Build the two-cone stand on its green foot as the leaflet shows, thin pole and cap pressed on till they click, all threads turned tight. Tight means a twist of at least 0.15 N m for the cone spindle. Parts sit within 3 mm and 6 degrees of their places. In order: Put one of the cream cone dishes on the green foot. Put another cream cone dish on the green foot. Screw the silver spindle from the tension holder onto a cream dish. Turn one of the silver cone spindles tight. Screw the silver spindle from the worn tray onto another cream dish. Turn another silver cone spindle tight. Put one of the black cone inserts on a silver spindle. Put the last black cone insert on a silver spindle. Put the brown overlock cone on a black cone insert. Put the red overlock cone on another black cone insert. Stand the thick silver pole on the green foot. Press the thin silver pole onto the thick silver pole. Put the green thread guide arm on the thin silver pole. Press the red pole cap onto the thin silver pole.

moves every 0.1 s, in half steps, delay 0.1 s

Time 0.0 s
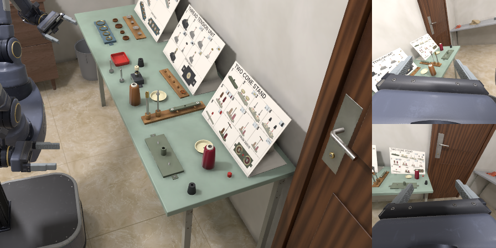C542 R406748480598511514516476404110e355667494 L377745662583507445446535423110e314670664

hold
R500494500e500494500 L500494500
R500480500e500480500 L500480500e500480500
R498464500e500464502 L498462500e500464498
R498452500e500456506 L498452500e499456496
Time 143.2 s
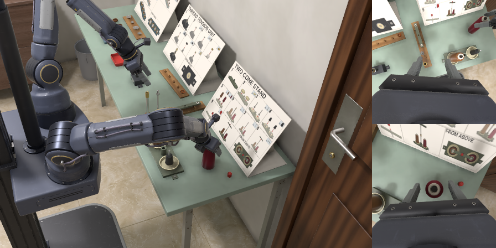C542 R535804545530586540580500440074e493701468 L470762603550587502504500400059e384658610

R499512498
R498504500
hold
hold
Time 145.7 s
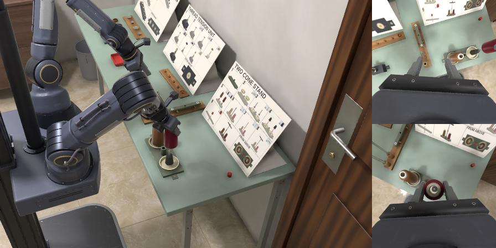C542 R495777543531587540580500439047e471670465 L470762603550587502504500400059e384658610

hold
R498500500
R498498500
hold
R498504500
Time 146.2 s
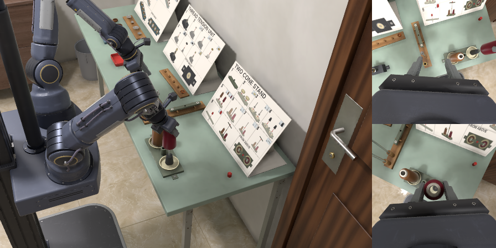C542 R495778543530587540580500439047e472671465 L470762603550587502504500400059e384658610

R499512498
R501518496502500499500
R500520498
R498520500
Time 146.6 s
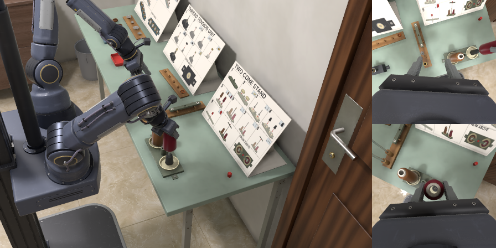C542 R495781543531586540580500440047e474673465 L470762603550587502504500400059e384658610

R498520500
R498526500
R498534500
R499542498
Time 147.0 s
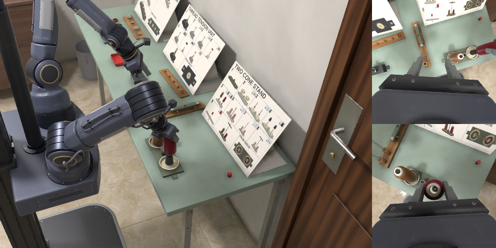C542 R495787543531586540580500440047e479678466 L470762603550587502504500400059e384658610

R499546498
R499548498
R498546500
R498540500
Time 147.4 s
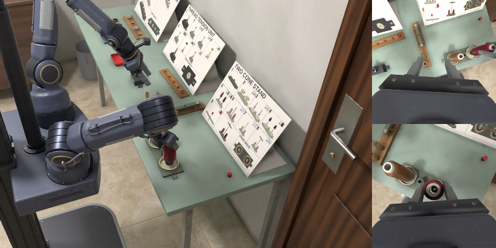C542 R495797543531586541580500440047e486689466 L470762603550587502504500400059e384658610

R498534500
R499520498
R499510498
hold
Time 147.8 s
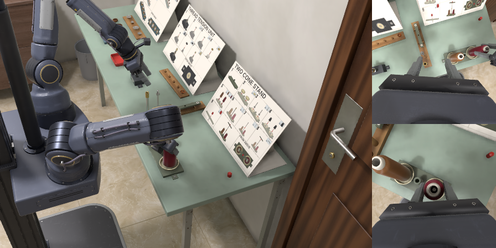C542 R495804543531586541580500440047e491697466 L470762603550587502504500400059e384658610

hold
hold
R498498500500500500512
hold
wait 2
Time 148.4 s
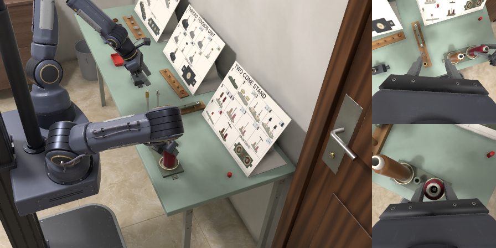C542 R495804543531586540580500439047e491698466 L470762603550587502504500400059e384658610

hold
hold
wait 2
R498486500 L496514509501498504481
R498468500 L495532521500494508500
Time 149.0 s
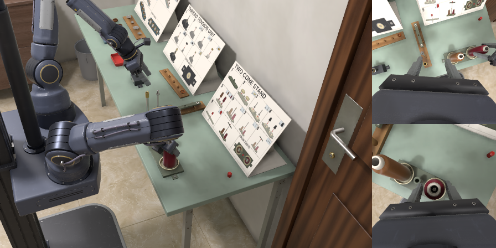C542 R495804543531586540580500439059e491698466 L470762603550587503504500400059e384658610

R499446498 L492556533499488512500
R498428491500502500500 L491570537498486516500
R499422471500508500500 L491562527499490512500
R502432449500512500500 L493542513500494506500
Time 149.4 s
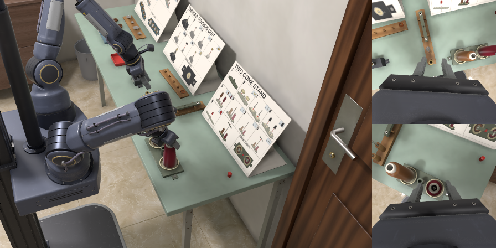C542 R495791541532586540579500438059e484686465 L469775610541591505512500401040e393662614

R509456424500516502500 L495520503
R523484409500518502500
R545508412500520500500 L500498500500500500500
R566526428500518500500
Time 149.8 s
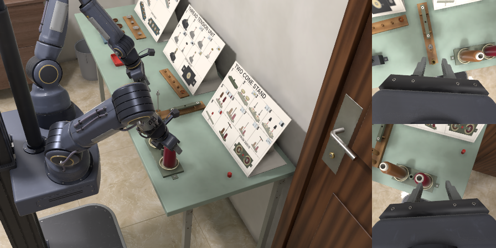C542 R498784525536586536571500429059e471673456 L468779611539592506514501401040e398664615

R585534449500518500500
R596538462500518500500
R596540472500516500500e539540510
R587536481498514500500e535536515
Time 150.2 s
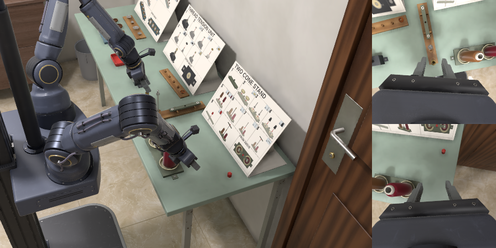C542 R517792514540586531560501420059e474678452 L469779611539592506514501401040e397664616

R567526486498512500500
R543514492500508500500
R519504497
hold
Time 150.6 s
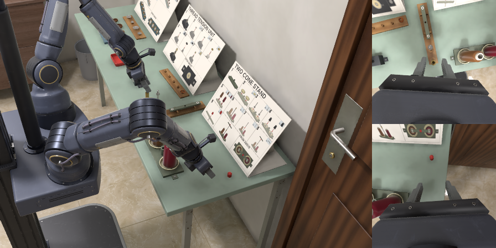C542 R530797511541587528554501416059e480683455 L469779611539592506514501401040e397664616

hold
hold
L498506500
L498514500
R498500500 L496528499
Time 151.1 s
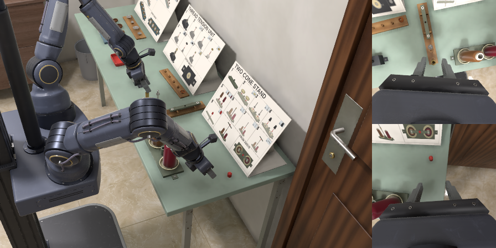C542 R530797511542587528555501416059e480684456 L469779611539592506514501401040e398664616

L496538499498500500500
L498542500
L498538500500500500493
L499526498
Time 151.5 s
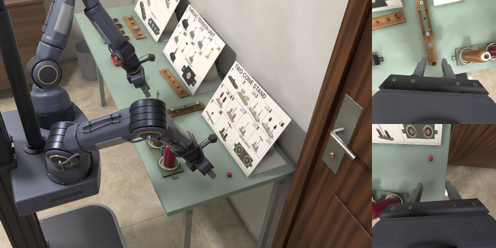C542 R531797511542587528554501416059e480684455 L468787611539592505514500401040e405666615

L496514499
hold
L498502500
hold
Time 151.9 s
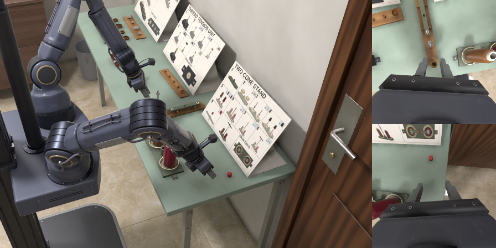C542 R531797511542587528555501416059e480684455 L468791611539592505514500401033e409667613

L498500500500500500475
hold
hold
hold
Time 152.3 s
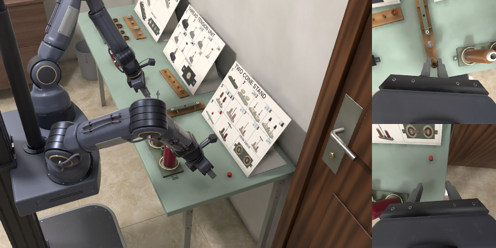C542 R531797511542587528555501416059e480684455 L468791611539592505514500401015e410668613

hold
hold
L498486500
L498470500
L499446498
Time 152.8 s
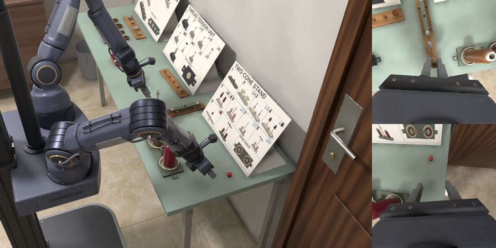C542 R531797511542587528555501416059e480684455 L469789611539592505514500401015e409667613

L499424496500502500500
L502410484500506500500
L507406471500508500500
L514410452500510500500
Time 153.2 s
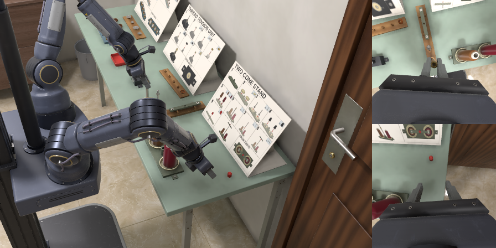C542 R530797511542587528555501416059e480684455 L469773609539592505511500401015e394663615

L520422435500510500500
L527440418500510500500
L531456409498508500500
L534470399498508500500
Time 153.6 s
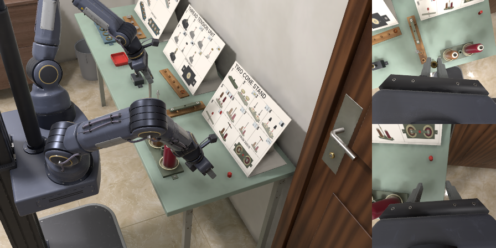C542 R530797511542587528555501416059e480684455 L474757594539592502504500400015e388659611

L534480397500510500500
L535492395500510500500
L534506399500510498500
L528534412499510498500
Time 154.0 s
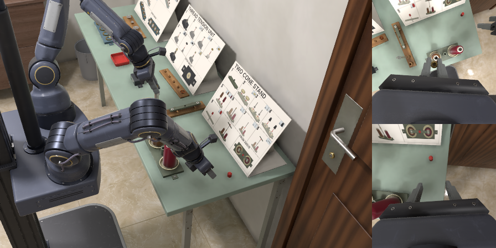C542 R531797511542587528555501416059e480684455 L481755572538592499498500400015e399659607

L522558429498512500500
L514576452500510500500
L507582473500508498500
L499564487499506498500
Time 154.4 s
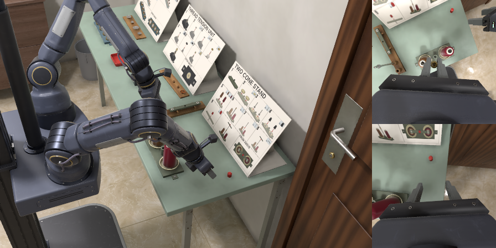C542 R531797511542587528555501416059e480684455 L486768558539592497490500400015e415664601

L497542495498504500500e529512485
L496518501
hold
L498500501
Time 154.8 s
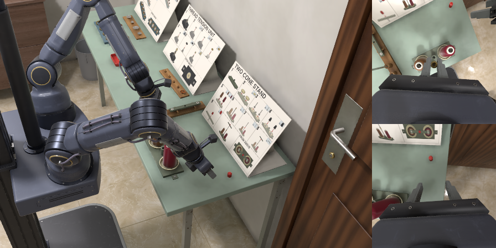C542 R531797511542587528555501416059e480684455 L486776557539592495488500401015e422667597

hold
hold
L502504499
L507510496
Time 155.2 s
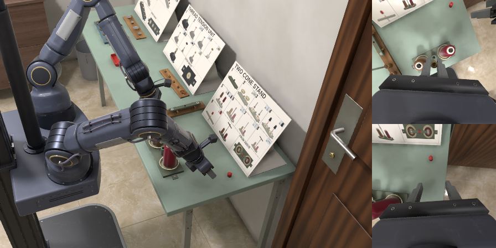C542 R531797511542587528555501416059e480684455 L486776557539592495488500401015e422667597

L510516494
L508522494
L505522495
L500520498
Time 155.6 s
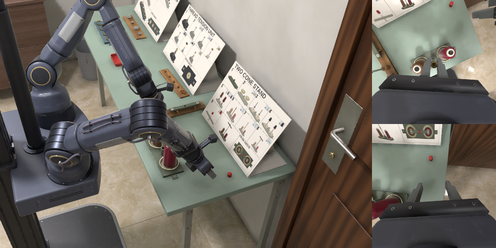C542 R531797511542587528555501416059e480684455 L488781556539592495488500401015e426669596

L498524501
L496532501
L496536499
L496532499502500500500
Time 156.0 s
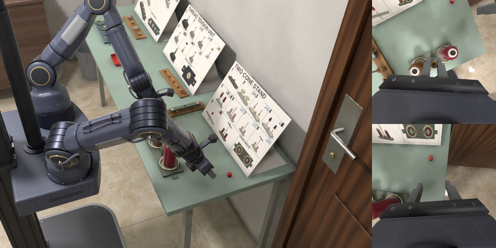C542 R531797511542587528555501416059e480684455 L488787555539592495488500401015e430671593

L498522501
L498512501
hold
hold
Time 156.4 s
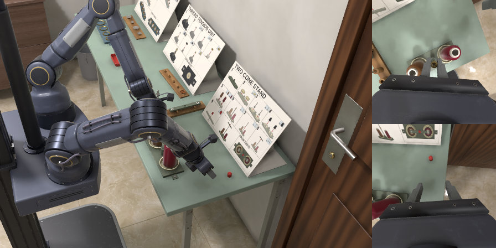C542 R531797511542587528555501416059e480684455 L489791555539592495488500401014e433673590

L498502501500500500512
hold
hold
hold
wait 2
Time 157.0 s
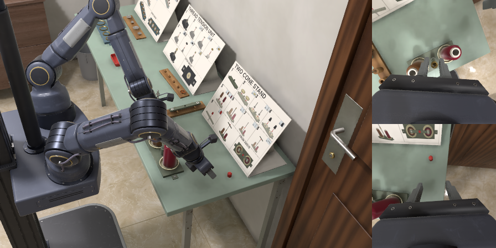C542 R531797511542587528555501416059e480684455 L488792555539592495488500401027e433674590

hold
hold
hold
L496488501
L496474501500500500507
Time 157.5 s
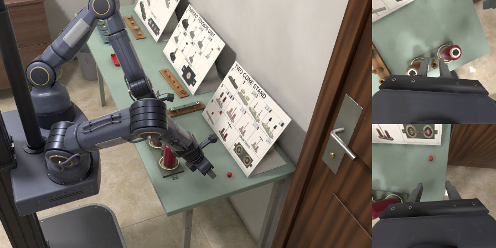C542 R531797511542587528555501416059e480684455 L488791555539592495488500401027e434674590

L496454509500498500500
L495440521500496500500
L491438543500494500500
L488444565500490502500
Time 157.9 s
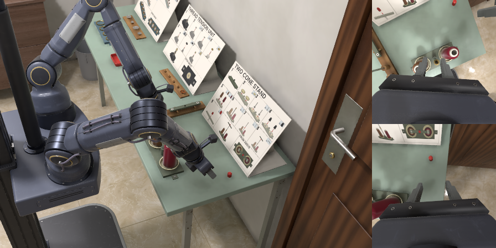C542 R531797511542587528555501416059e480684455 L488781558539592496490500401034e427669595

L483458584500488502500
L480474594500490502500
L481482598500490502500
L481484600500490502500
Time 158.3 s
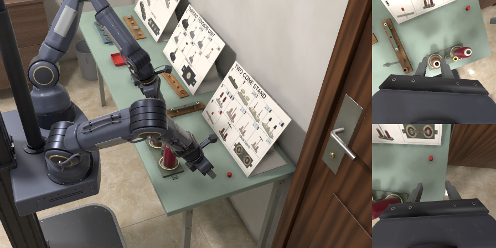C542 R531797511542587528555501416059e480684455 L485773577538593499498500400034e415666606

L480486602501490502500
L481490600501490502500
L481498600500488502500
L482506595500488502500
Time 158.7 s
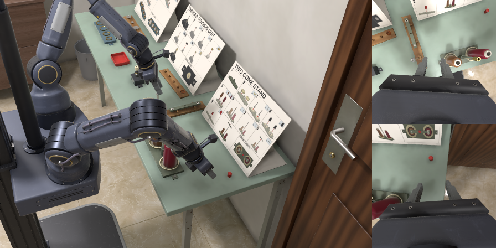C542 R531797511542587528555501416059e480684455 L481771599536593502505500400034e404665615

L484520581501490502500
L487534561501490502500
L493534537
L496526516500496500500
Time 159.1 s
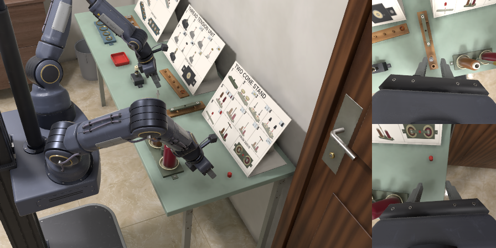C542 R531797511542587528555501416059e480684455 L479776615534594505513500401034e401668620

L497514505
hold
hold
hold
L499504498
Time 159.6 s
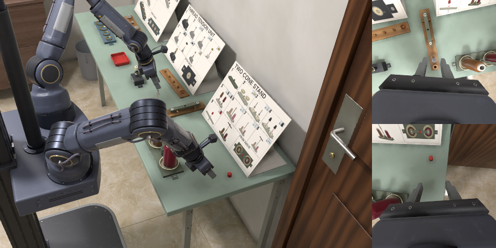C542 R530797511542587528555501416059e480684455 L479779616534594505514500401034e402670622

L499510498
L499522498
L499530498
L497532497
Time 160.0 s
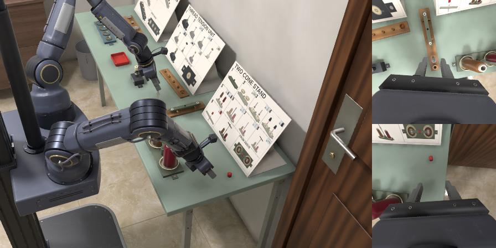C542 R530797511542587528555501416059e480684455 L479782616534594505514500401034e404671622

L497530497500500500493
L498520500
L498510500
hold
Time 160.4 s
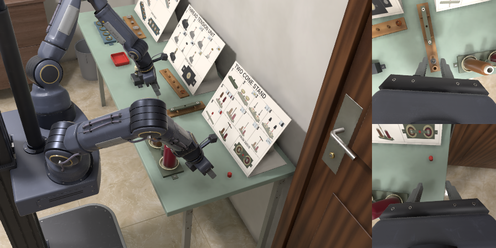C542 R531797511542587528555501416059e480684455 L479788615534594505514500401027e408673622

hold
hold
L500498500500500500473
hold
